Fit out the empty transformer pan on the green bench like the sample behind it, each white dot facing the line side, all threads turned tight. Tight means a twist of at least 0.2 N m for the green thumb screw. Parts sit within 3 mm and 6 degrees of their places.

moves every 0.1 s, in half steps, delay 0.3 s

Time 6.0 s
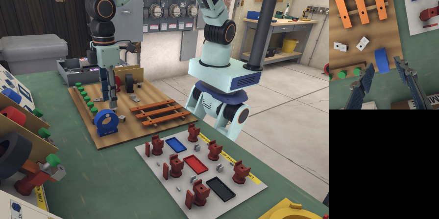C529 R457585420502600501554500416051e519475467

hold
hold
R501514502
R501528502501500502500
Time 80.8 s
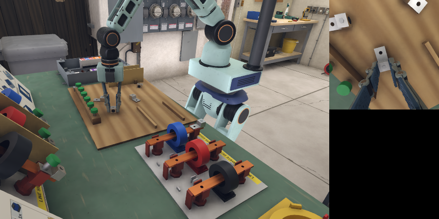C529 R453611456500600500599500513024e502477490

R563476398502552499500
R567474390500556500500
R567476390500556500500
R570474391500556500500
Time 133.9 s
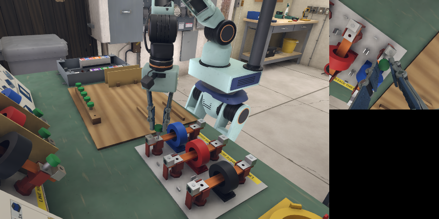C529 R500592396500600501401500515025e504483475

R500506500498536501500
R500500500500570500500
R500500500500594500500
R500500500500608500500
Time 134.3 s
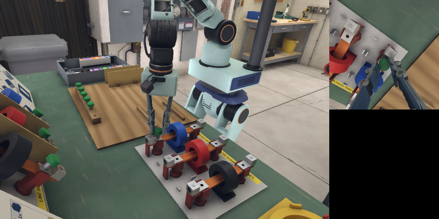C529 R500596396500600501401500516025e503485474

R500500500500612500500
R500500500500616500500
R500500500500616500500
R500500500500616500500
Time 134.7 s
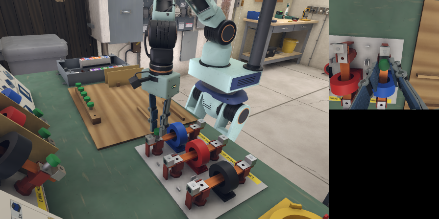C529 R500596396500600500431500572025e508481471

R500500500500614500500
R500500500500614500500
R500500500500616500500
R500500500500616500500
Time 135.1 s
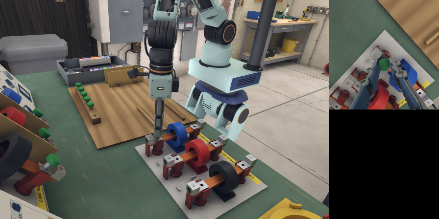C529 R500596396500600500510500599025e516477468

R500500500500614500500
R500500500500614500500
R500500500500614500500
R500500500500614500500
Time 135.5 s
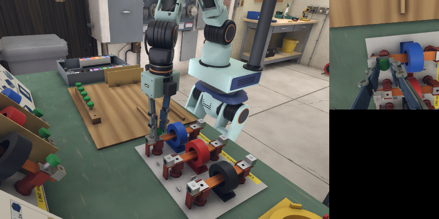C529 R500596396500600500582500557025e523474464

R500500500500616500500
R500500500500616500500
R500500500500616500500
R500500500500616500500
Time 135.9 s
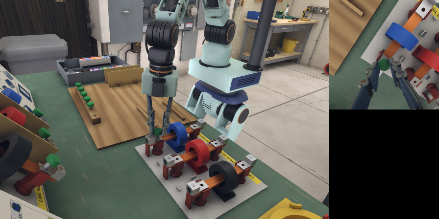C529 R500596396499600500597501476025e529473460

R500500500500616500500
R500500500500616500500
R500500500500614500500
R500500500500614500500
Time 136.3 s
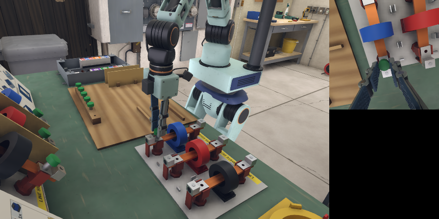C529 R500596396499600501544501410025e536473457

R500500500500614500500
R500500500500616500500
R500500500500616500500
R500500500501616502500
